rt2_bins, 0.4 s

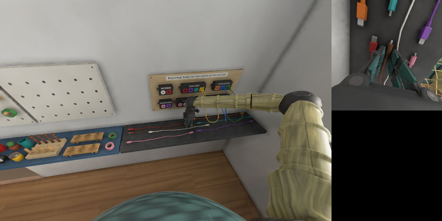R 732 -274 746, 1 0 -100, -100 -1 -1, 20. Base. Camera 135 -12 1432, 76 -10 -65, -13 -99 0

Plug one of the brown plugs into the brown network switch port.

0 128 128 120 128 128 128 210 128 128 128
